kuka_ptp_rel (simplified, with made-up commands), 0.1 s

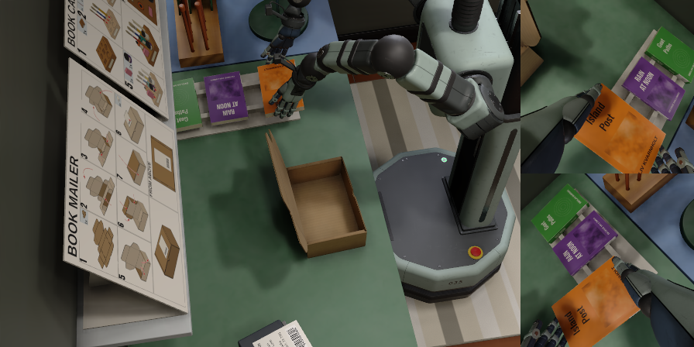R joints 130 53 54 119 47 -10 66, 489 -145 153, 20 86 -47, 29 -51 -81, 29, tips 47 87 63, 23 124 76, 3 132 81, -15 124 76. L joints 139 -1 41 106 14 -10 107, 490 -87 151, 17 -86 -48, -30 -51 80, 27, tips 46 -87 63, 22 -122 79, 3 -130 84, -15 -122 81. Torso joints 617. Base. Camera 622 1200 1653, -2 -56 -83, -99 13 -7

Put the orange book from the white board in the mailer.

R: PTP_REL {A1 0.27, A2 -2.54, A3 1.54, A4 1.14, A5 0.19, A6 0.18, A7 4.02}
R: GRIP(13.3)
L: PTP_REL {A1 2.07, A2 2.96, A3 -1.30, A4 3.35, A5 -0.88, A6 -0.08, A7 -0.98}
L: GRIP(11.0)
